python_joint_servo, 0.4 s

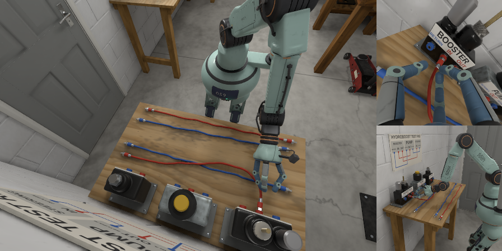R joints -29 37 123 26 -51 71, 566 225 980, 89 12 -44, 20 -97 14, 18, tips 0 -34 146, 8 4 147, -7 5 147. Torso joints 312. Base. Camera 740 57 1631, -45 -22 -86, -29 95 -8
arm.servo_j([-0.500, 0.650, 2.150, 0.458, -0.885, 1.237])
arm.gripper.move(0.018)
arm.move_thumb(0.000, -0.034, 0.146)
arm.move_index(0.008, 0.004, 0.147)
arm.move_middle(-0.007, 0.005, 0.147)
torso.move(0.312)
base.move(0.000, 0.000, 0.000)

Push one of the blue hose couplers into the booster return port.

arm.servo_j([-0.381, 0.587, 2.211, -0.021, -0.793, 1.346])
arm.move_index(0.007, 0.004, 0.147)
arm.move_middle(-0.007, 0.004, 0.146)
